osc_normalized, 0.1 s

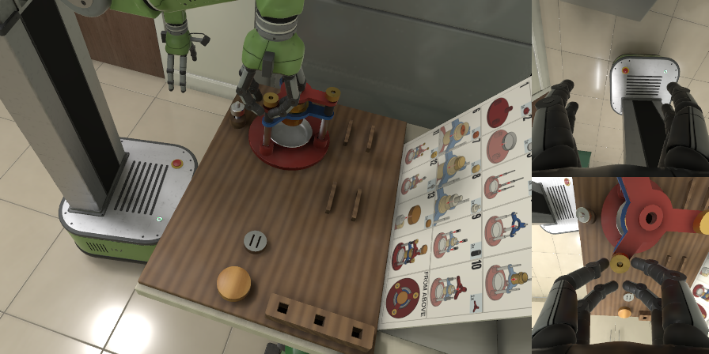R 508 -282 1033, 0 0 -100, 100 -10 0, 30, tips 18 -23 147, 18 23 147, -18 10 143, -18 -11 143. L 209 161 696, 0 0 -100, 0 -100 0, 126, tips 18 74 147, 18 -74 147, -18 -74 147, -18 74 147. Base. Camera 536 -793 1526, -2 58 -81, 99 12 6

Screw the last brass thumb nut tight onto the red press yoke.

[0.021, 0.007, -0.001, 0.001, 0.002, 0.358, 0.47, 0.000, 0.000, 0.000, 0.000, 0.000, 0.000, 0.000, 0.010, 0.006, 0.000, -0.010, 0.005, 0.000, 0.000, 0.000, 0.000, 0.000, 0.000, -1.00, 0.000, 0.000, 0.000, 0.000, 0.000, 0.000, 0.000, 0.000, 0.000, 0.000, 0.000, 0.000, 0.000, 0.000, 0.000]
